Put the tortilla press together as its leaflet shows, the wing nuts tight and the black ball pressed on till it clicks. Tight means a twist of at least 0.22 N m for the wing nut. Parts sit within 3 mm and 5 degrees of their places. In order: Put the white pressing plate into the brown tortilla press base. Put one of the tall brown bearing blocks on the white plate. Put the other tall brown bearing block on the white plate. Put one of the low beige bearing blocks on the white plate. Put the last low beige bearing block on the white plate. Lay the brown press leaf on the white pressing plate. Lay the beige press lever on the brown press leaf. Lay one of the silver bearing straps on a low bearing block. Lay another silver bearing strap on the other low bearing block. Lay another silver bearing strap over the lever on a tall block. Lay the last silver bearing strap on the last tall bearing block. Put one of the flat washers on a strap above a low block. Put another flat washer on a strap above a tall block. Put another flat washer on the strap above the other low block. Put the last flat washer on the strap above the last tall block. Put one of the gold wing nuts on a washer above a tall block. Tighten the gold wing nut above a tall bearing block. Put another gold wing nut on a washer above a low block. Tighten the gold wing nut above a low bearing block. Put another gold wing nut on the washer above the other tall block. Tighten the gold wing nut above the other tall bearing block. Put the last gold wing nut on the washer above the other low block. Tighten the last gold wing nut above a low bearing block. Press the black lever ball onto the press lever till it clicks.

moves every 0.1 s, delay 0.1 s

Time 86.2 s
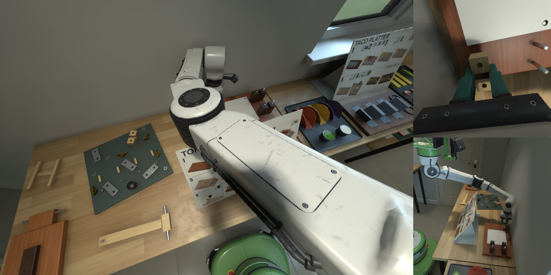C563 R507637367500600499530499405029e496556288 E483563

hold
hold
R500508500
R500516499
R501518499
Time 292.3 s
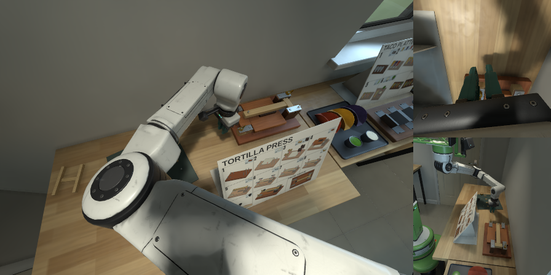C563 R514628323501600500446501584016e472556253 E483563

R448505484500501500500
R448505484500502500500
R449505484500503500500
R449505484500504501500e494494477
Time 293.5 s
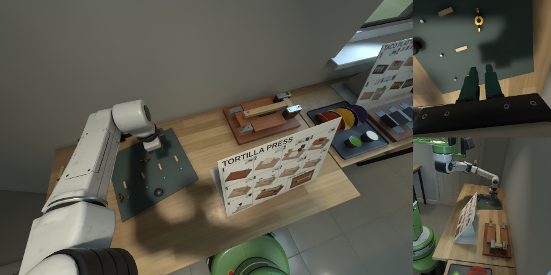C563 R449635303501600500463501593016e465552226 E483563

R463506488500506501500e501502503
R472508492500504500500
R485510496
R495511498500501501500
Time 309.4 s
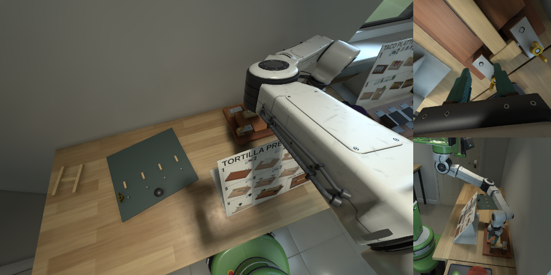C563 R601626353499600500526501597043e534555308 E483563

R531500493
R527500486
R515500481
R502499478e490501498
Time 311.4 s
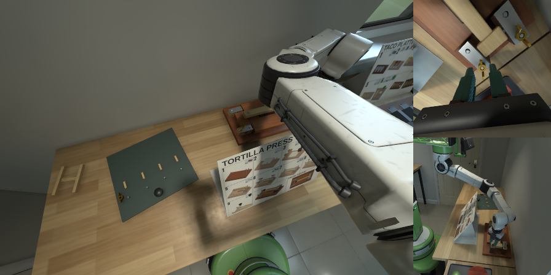C563 R608623356499600499526501597028e541553309 E483563

hold
hold
hold
R500505500501500500484
R500510500501500500471
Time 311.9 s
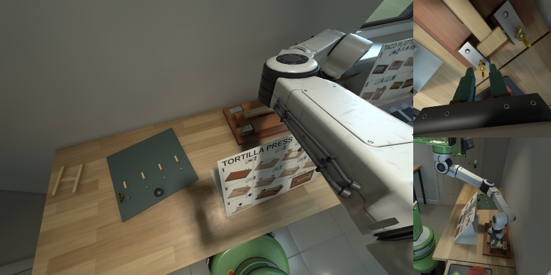C563 R608624356499600500526500597028e541553309 E483563

R500508500
hold
hold
hold
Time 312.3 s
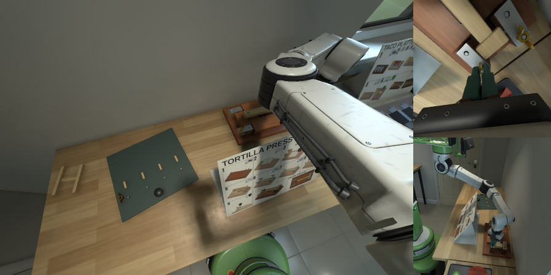C563 R608626356499600500526500597004e541555309 E483563

R500500500
R500500500500502500500
R500500500500517500500e500496501
R500500500500532500500
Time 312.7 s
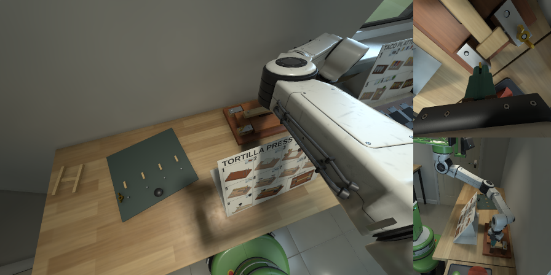C563 R608626356499600500529500596003e541555309 E483563

R500500500500540500500
R500500500500541500500
R500500500500536500500e500496502
R500500500500531500500
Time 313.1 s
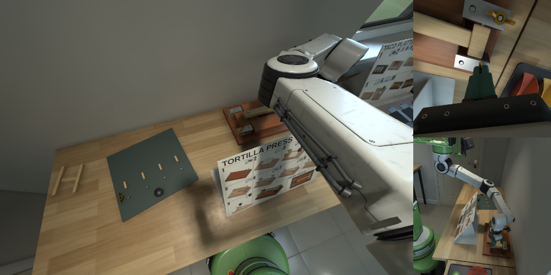C563 R608627356500600501576500565003e541554309 E483563

R500500500500528500500
R500500500500528500500
R500500500500528500500
R500500500500527500500
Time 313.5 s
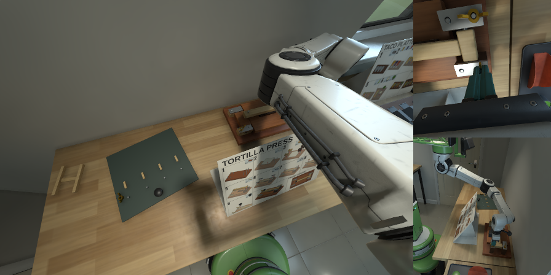C563 R608626356500600501595500530003e541552310 E483563

R500500500500521500500e500496501
R500500500500514500500
R500500500500498500500
hold
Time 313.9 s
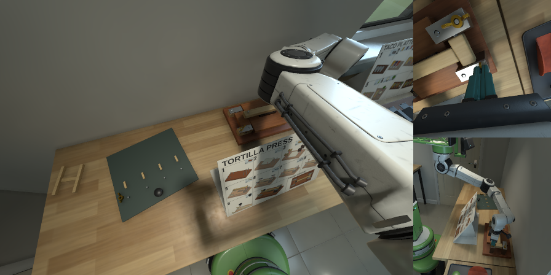C563 R608626356500600501600500507003e541551310 E483563

hold
hold
hold
R500500500500499500513
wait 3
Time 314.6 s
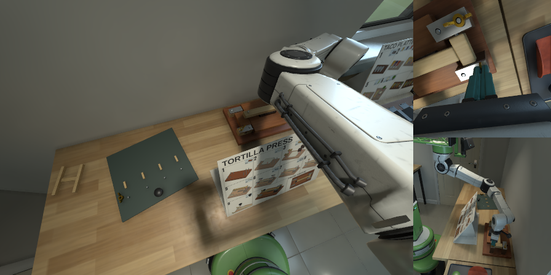C563 R608626356500600501599500511003e541551310 E483563

hold
hold
hold
hold
R500490499
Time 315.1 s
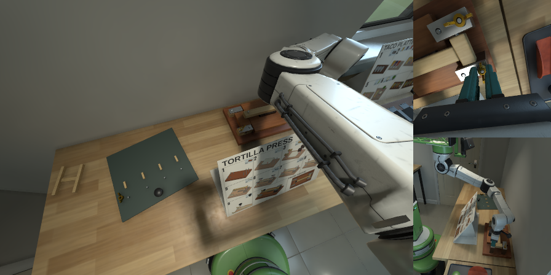C563 R608626356500600501599500512016e541552310 E483563

R497481498500498500500
R484480492500491500500
R469487485500484500500
R457494479500479500500
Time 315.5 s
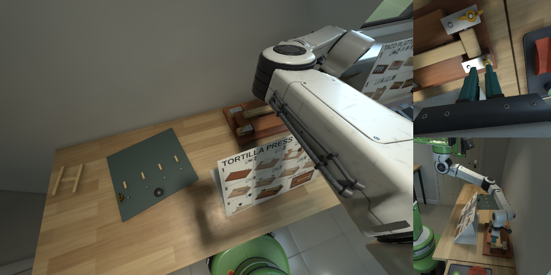C563 R604620354500600501598500520016e537549310 E483563

R452499475500475500500
R450502474499474500500e449504478
R449502475499474500500
R449501475499474500500
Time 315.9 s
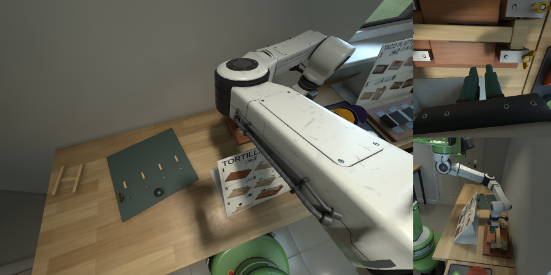C563 R584620344500600501585499553016e516551302 E483563

R450502474499474500500
R450502475499474500500e457504466
R450502475499474501500
R450501475500475501500
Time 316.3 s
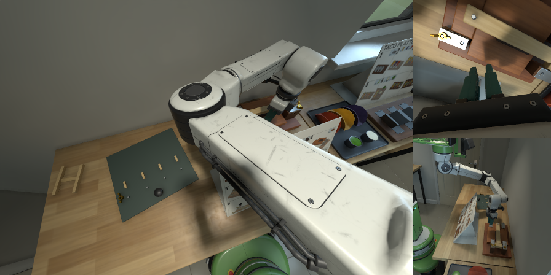C563 R562620333500600501559499581016e496553289 E483563

R450501474500475500500
R450502474499474500500
R450502475499474500500e470501454
R450502475499475500500
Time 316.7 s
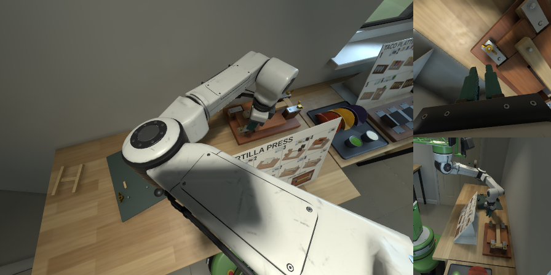C563 R541621322500600500525500597016e481555270 E483563

R450501475500475500500
R451502475500474500500
R450502475499474500500
R450501475499474500500e487498451
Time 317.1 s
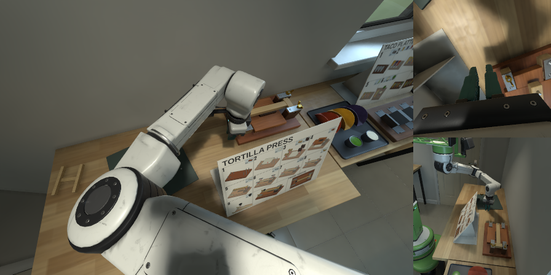C563 R520622312500600501487499599016e471556249 E483563

R450501475500474501500
R450501475500475501500
R451502475500475500500
R451502475500474500500
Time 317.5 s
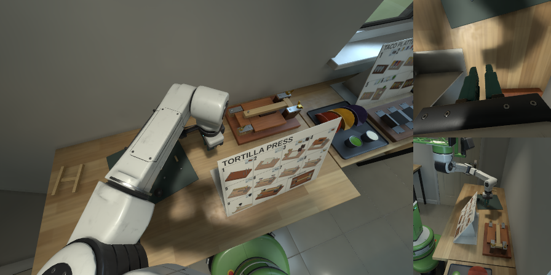C563 R499623301500600500452500588016e466556228 E483563

R450502475500474500500
R450501475499474500500e502497465
R450501475499474500500e502495468
R450501475500475500500
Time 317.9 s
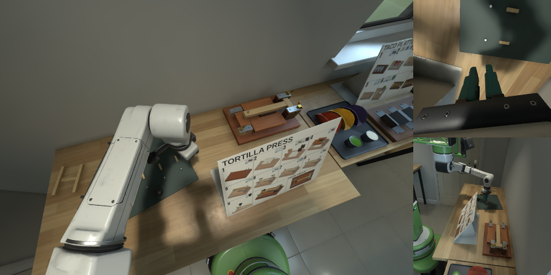C563 R478624291500600500422500563016e467557211 E483563

R450502475500475500500
R450501475500474501500
R450502475500474501500
R450501475500474500500e503498486
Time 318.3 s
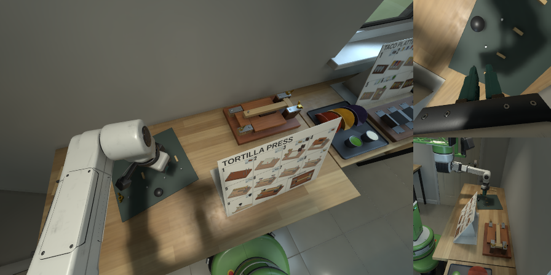C563 R457624280500600500405500530016e469556200 E483563

R451501475500475500500e502496489
R450501475500475501500e501497493
R450502475500474501500e501500497
R450502475500474500500e499499501
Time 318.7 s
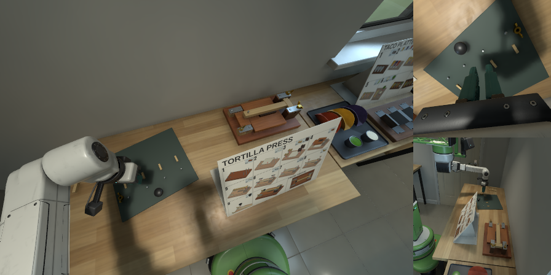C563 R436625269500600500400500493016e470556195 E483563

R452503476500475500500e498498505
R457511479500478501500
R466521483499482501500
R480529490500489501500
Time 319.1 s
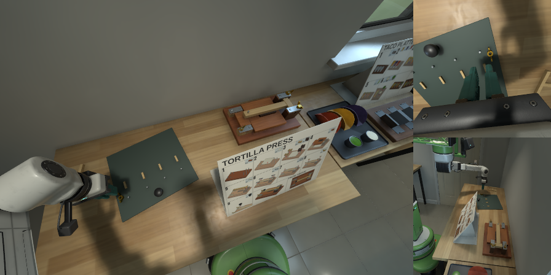C563 R416629260501600500409501459016e469556197 E483563

R493530497
R499525500
R500516500
R500508500
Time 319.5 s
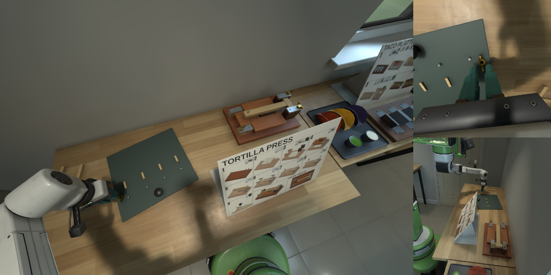C563 R413640258500600500412500453016e470561201 E483563

hold
hold
hold
R501506501
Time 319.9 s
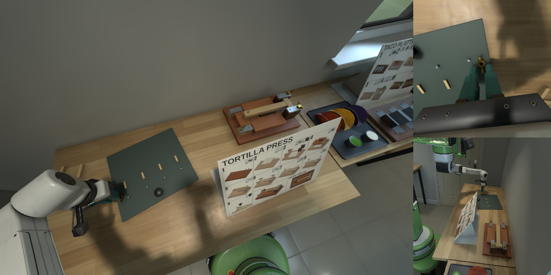C563 R413641258500600500411500454016e471562202 E483563

R501512501499500500500
R501517502
R501517501
R501514500
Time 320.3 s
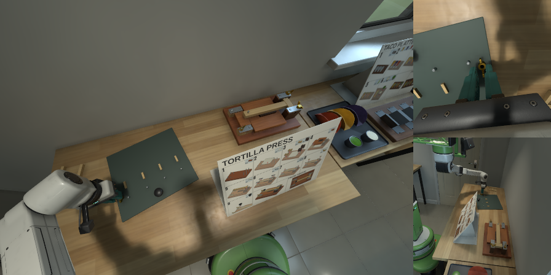C563 R413646259500600500411500453016e471564204 E483563

R500510500e500501504
R500505500
hold
hold
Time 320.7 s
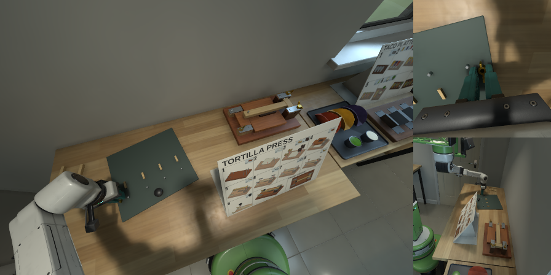C563 R413650259500600499411500454016e471566206 E483563

R500500500500500500484
hold
hold
R500499500
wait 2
